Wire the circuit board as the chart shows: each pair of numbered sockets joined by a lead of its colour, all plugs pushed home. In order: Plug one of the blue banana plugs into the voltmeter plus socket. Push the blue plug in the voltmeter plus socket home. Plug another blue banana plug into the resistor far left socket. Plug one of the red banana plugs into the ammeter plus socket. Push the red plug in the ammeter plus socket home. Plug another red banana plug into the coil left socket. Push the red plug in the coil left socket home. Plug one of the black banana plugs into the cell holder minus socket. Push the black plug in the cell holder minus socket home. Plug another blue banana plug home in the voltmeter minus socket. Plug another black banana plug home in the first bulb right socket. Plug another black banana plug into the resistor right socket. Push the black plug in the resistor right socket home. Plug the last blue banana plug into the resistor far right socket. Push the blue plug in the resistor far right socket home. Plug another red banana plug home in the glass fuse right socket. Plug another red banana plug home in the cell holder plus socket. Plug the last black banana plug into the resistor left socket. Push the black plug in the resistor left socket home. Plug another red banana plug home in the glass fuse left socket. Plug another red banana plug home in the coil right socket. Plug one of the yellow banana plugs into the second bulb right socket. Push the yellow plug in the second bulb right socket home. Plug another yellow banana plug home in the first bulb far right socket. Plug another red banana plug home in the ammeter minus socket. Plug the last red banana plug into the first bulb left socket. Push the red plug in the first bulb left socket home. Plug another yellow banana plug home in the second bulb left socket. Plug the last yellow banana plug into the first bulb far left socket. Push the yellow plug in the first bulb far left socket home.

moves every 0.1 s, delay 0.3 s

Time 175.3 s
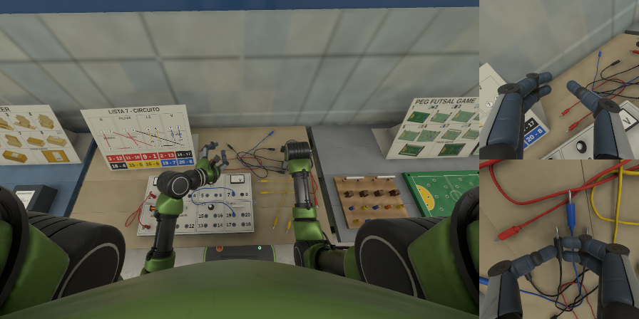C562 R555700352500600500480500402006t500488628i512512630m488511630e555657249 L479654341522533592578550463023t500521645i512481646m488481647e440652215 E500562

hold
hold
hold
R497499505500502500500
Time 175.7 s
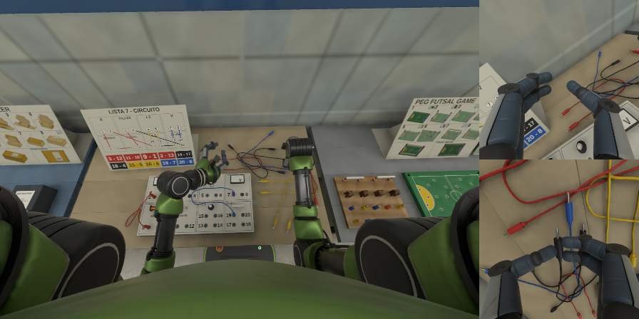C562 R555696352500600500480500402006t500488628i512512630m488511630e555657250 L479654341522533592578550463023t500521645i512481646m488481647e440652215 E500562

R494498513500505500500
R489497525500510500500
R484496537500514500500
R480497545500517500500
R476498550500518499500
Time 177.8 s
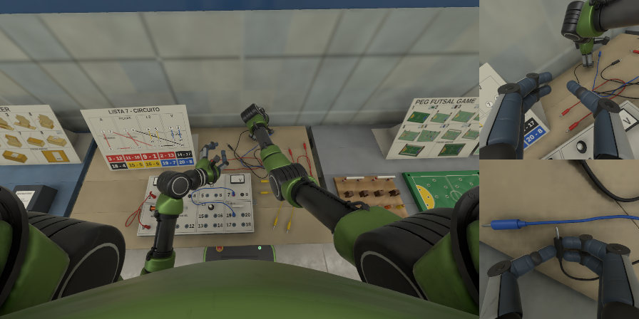C562 R525708396500600500430500428008t500487628i512513630m488513631e538637302 L479654341522533592578550463023t500521645i512481646m488481647e440652215 E500562

R500483499t500492502i500506501m500507501
R499472498500502501500t500497502i500501501m500501501
R492467493501506505500t500503500i500497500m500496500
R484468486502512511500t500503500i500497500m500497500
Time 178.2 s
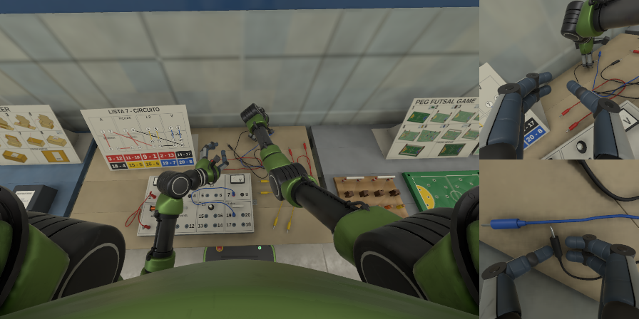C562 R525707396500600500430500428019t500482628i512517630m488518630e538637302 L479654341522533592578550463023t500521645i512481646m488481647e440652215 E500562

R471474476504522519500m500499499
R461480469504531526500t500504499i500497499m500497499
R454483464504538531500t500501500i500499500m500499500
R453484464503543533500t500503499i500498499m500497499
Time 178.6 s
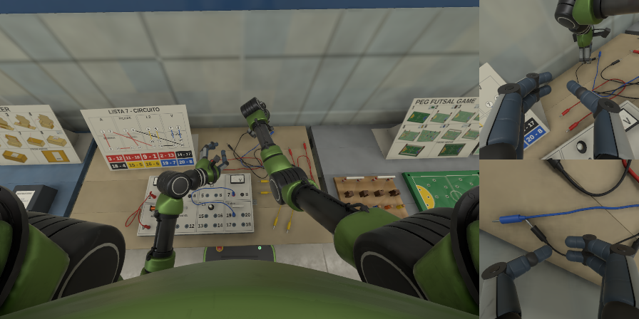C562 R521697394493600502425496434017t500482629i512516631m488516631e538639300 L479654341523533592578550463023t500521645i512481646m488481647e440652215 E500562

R456484466500546532500t500499501i500501501m500501501
R461484470498548531500
R467485475496549529500t500499501
R472487480494550527500
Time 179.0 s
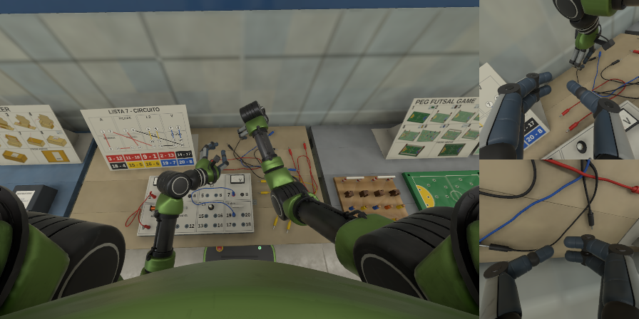C562 R506691383464592516410470469013t500484628i512515630m488514630e540645290 L479654341523533592578550463023t500521645i512481646m488481647e440652215 E500562

R477490485491551525500
R482494489488551523500
R487498493485551520500
R491503496483551518500
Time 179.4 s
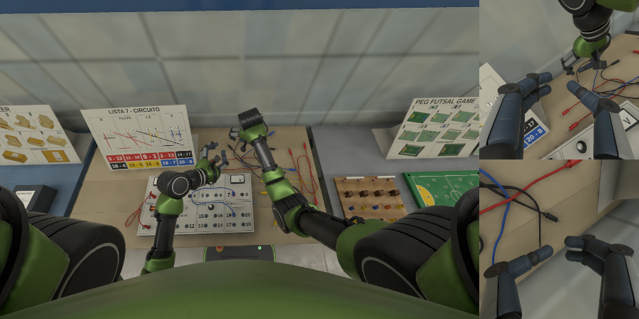C562 R495686376451579538421442520015t500483629i512516631m488516631e541650281 L479654341523533592578550463023t500521645i512481646m488481647e440652215 E500562

R495508499480551515500
R497512501478551513500
R498515503476550510500
R499518504473550508500
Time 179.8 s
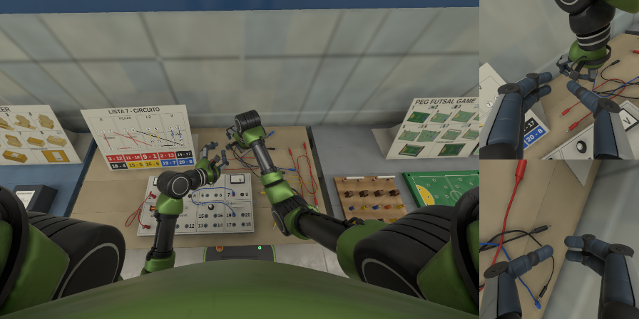C562 R491685374460576552461435565015t500483629i512516631m488516631e541650280 L479654341522533592578550463023t500521645i512481646m488481647e440652215 E500562

R499519504471548505500
R499520503468547503500
R497519502467544500500
R497517501467541499500
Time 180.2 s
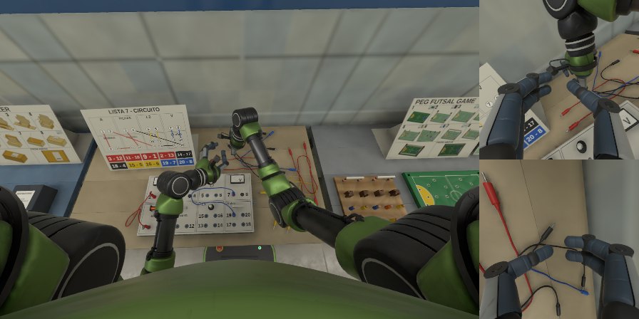C562 R490690375480586547513455588015t500483629i512516631m488516631e538647285 L479654341522533592578550463023t500521645i512481646m488481647e440652215 E500562

R496512500470534498500
R497508499476527498500
R498504499484517498500
R499503498491509499500
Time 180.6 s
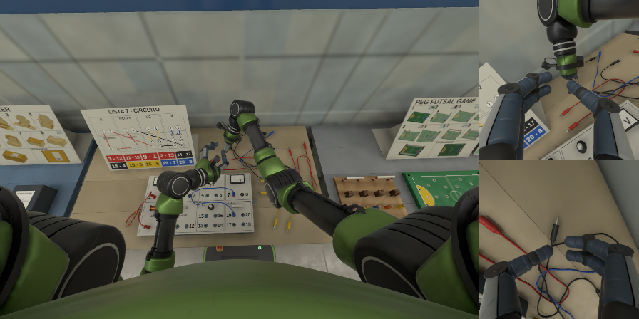C562 R490696375496598518556487582015t500483629i512516631m488516631e534639298 L479654341522533592578550463023t500521645i512481646m488481647e440652215 E500562

hold
hold
hold
hold
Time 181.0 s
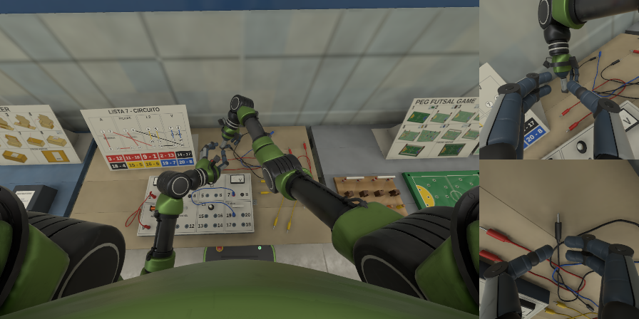C562 R489698375500600500571500570015t500483629i512516631m488516631e532632307 L479654341522533592578550463023t500521645i512481646m488481647e440652215 E500562

R499504501500502500500
R497509503500504500500
R495517505501507500500
R494523506501508500500
R495525505501507500500
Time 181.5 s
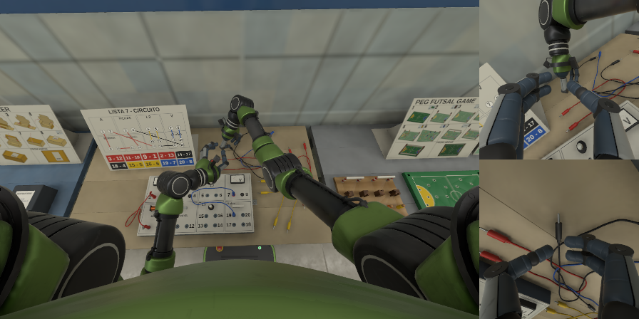C562 R489699375500600500572500569015t500483629i512516631m488516631e532631307 L479654341522533592578550463023t500521645i512481646m488481647e440652215 E500562

R497523504500505500500t500504500i500495500m500496500
R499519502t500505500m500495500
R500514501t500505500i500494500m500495500
R501510499t500500501i500499499
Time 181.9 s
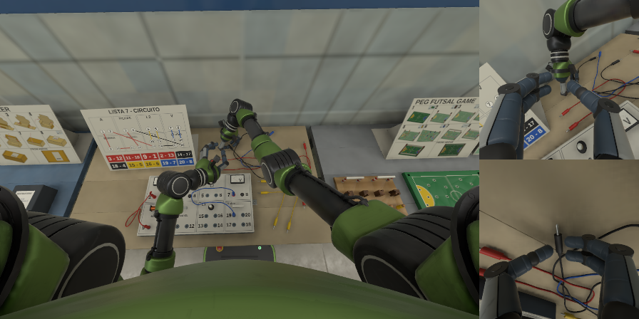C562 R487705377500600500577500563015t500484630i512516631m488516631e531629310 L479654341522533592578550463023t500521645i512481646m488481647e440652215 E500562

R501510499t500501500i500498499m500498499
R501508499t500503499i500496498m500497498
R501505499t500506497i500495497m500495497
R501496499t500505498i500495498
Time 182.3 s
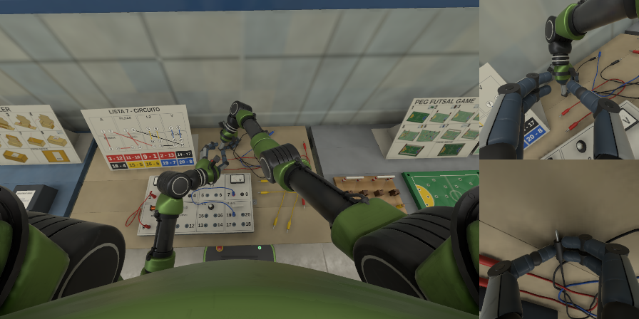C562 R486708378500600500578500562008t500487628i512512631m488512631e530625313 L479654341522533592578550463023t500521645i512481646m488481647e440652216 E500562

R501485498m500496498
R501473498
R501465498
R501470498
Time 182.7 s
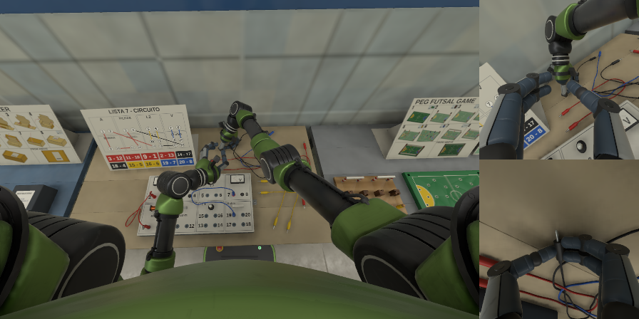C562 R487708377500600500578500562007t500488628i512511630m488512630e530626312 L479654341523533592578550463023t500521645i512481646m488481647e440652215 E500562

R500478499
hold
hold
hold
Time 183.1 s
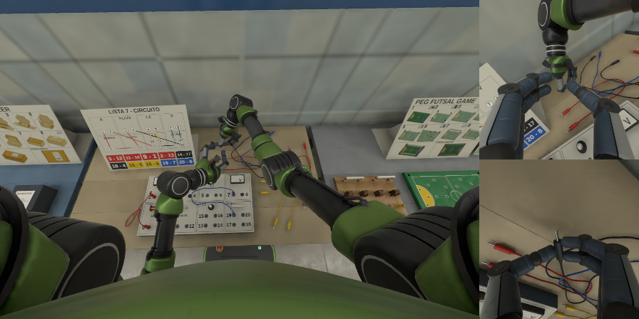C562 R487698377500600500578500562007t500488628i512511630m488512630e531630309 L479654341523533592578550463023t500521645i512481646m488481647e440652215 E500562

hold
hold
R501500499
hold
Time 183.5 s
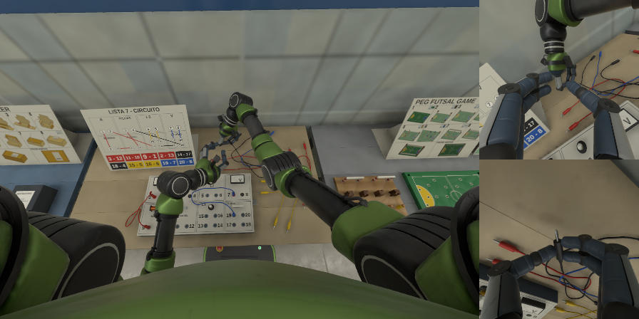C562 R487696377500600500578500562007t500488628i512511630m488512630e531630308 L479654341522533592578550463023t500521645i512481646m488481647e440652215 E500562

hold
R502500500501503500500
R504500500501509500500
R510500501500519500500
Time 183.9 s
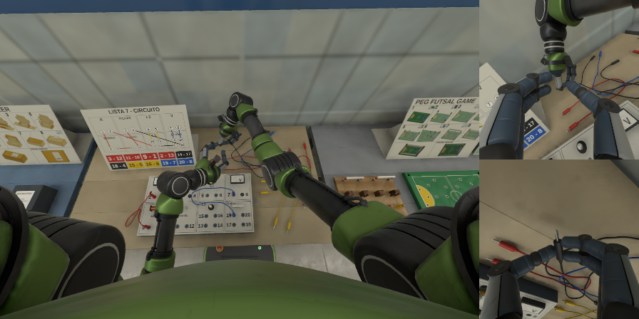C562 R487696377500600500578500562007t500488628i512511630m488512630e531630308 L479654341522533592578550463023t500521645i512481646m488481647e440652215 E500562

R516501502500530500500
R520502503500539500500
R522504503501545500500
R524505503501547500500
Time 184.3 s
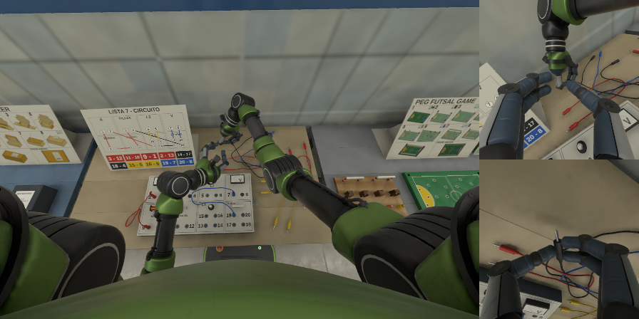C562 R489696378500600500585500552007t500488628i512511630m488512630e533632307 L479654341523533592578550463023t500521645i512481646m488481647e440652215 E500562

R525506503501549501500
R525507504501549501500
R525507504500549501500
R524509503500547500500
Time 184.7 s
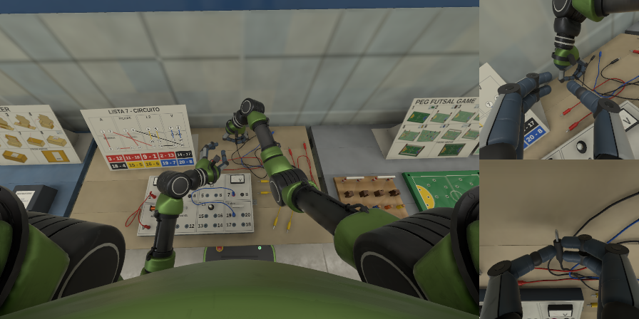C562 R495697379501600500599499512007t500488628i512511630m488512630e538640299 L479654341523533592578550463023t500521645i512481646m488481647e440652215 E500562

R524511502500543500500
R523515501501534500500
R521519500501524500500t500505497m500497499
R517522499501514500500t500502499i500498499m500498500
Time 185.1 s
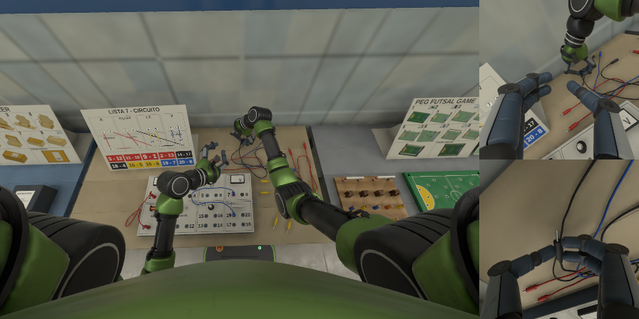C562 R504699381500600500588500452007t500488628i512511630m488512630e543646290 L479654341523533592578550463023t500521645i512481646m488481647e440652215 E500562

R511521498t500499500i500501500m500500499
R506517498t500498500i500502500m500501499
R503511499t500497500i500503500m500503500
Rt500496500i500504500m500504500
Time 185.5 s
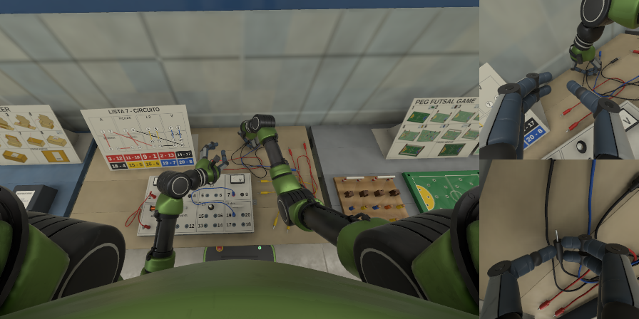C562 R510705381500600500572500431007t500488628i512512630m488512631e545648286 L479654341522533592578550463023t500521645i512481646m488481647e440652215 E500562

Rt500495500i500505500m500505500
R500496499t500494501i500506500m500504500
R500488499t500494502i500506500
R500477500501499499500i500503501
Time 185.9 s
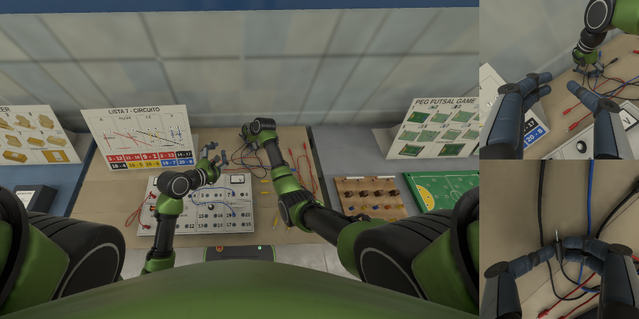C562 R512708381500600501571500430013t500485628i512515630m488515630e545649285 L479654341522533592578550463023t500521645i512481646m488481647e440652215 E500562

R500467499502497498500t500499501i500500501
R500465500507490493500i500499500
R501469500513481487500t500503499i500498499m500498500
R502477501519472480500t500504500i500496500m500497501
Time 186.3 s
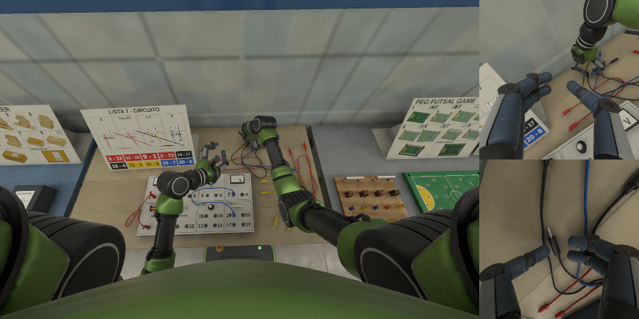C562 R512704381500600501572500430024t500478629i512520631m488518630e545649284 L479654341522533592578550463023t500521645i512481646m488481647e440652215 E500562

R503484501523464474500t500502499i500498499m500499500
R504488502526459470500t500504498i500496499m500497499
R505490502526457467500t500501500i500499500m500499500
R505491503525456466500t500503499i500498499m500497499
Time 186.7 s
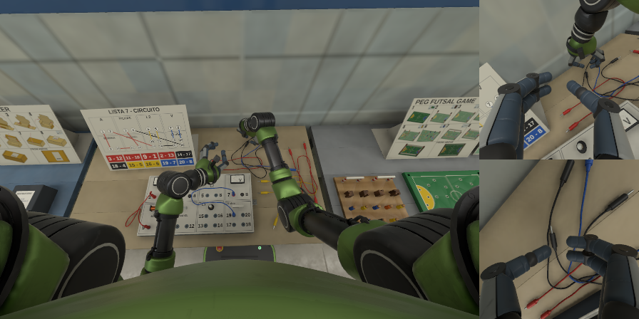C562 R512695381511598514582499443020t500481629i512518630m488517630e545650281 L479654341522533592578550463023t500521645i512481646m488481647e440652215 E500562

R506492503524456464500t500500501i500500501m500499500
R506493504522456463500t500502499i500498499m500498499
R507494504521456461500t500499501i500500501m500501501
R508495505519457460500
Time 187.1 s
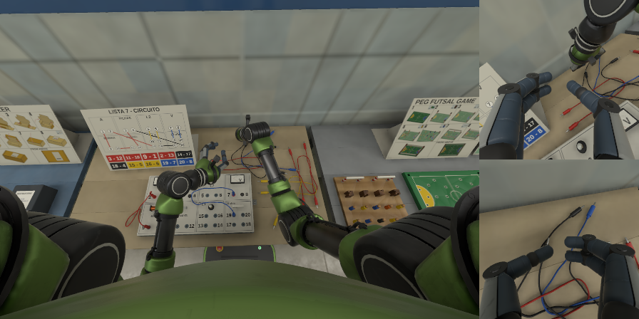C562 R514690384529579554596473488014t500484628i512515630m488514630e545653272 L479654341523533592578550463023t500521645i512481646m488481647e440652215 E500562

R508496505518457459500
R509496505516457459500
R509498505514457458500
R510499506513458457500
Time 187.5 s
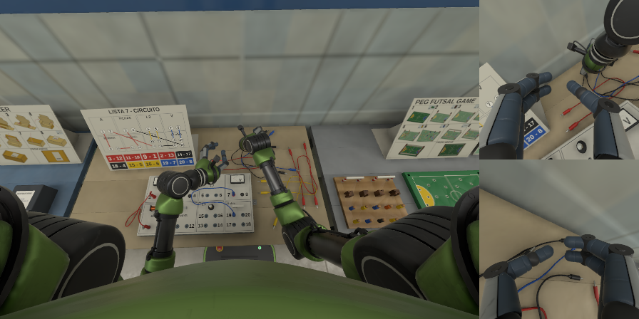C562 R516687386524554581577439517014t500484629i512515630m488515630e548655264 L479654341523533592578550463023t500521645i512481646m488481647e440652215 E500562

R509500507511458456500
R510501507510458455500
R509502507508458455500
R510504507506459455500
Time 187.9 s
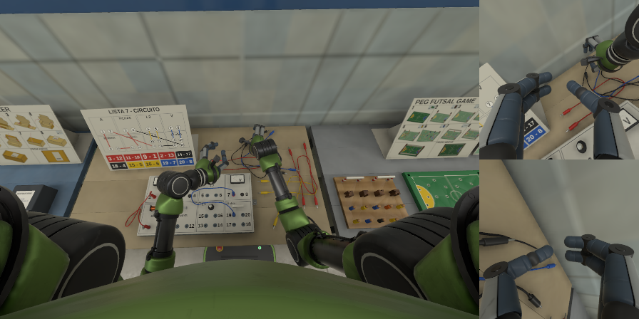C562 R519685388497530595521407530015t500483629i512515631m488515631e551656259 L479654341523533592578550463023t500521645i512481646m488481647e440652215 E500562

R510505508504459454500
R509506509502459454500
R508507509501459454500
R508508509499459454500
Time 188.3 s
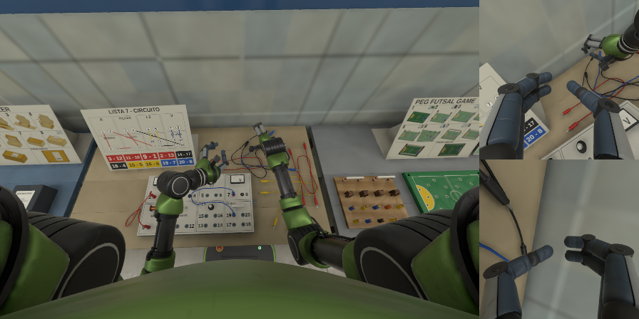C562 R522686391468530590461409517015t500483629i512515631m488515631e552656259 L479654341523533592578550463023t500521645i512481646m488481647e440652215 E500562

R508509509497459454500
R508509509495459454500
R507510508493459454500
R506510508492459454500
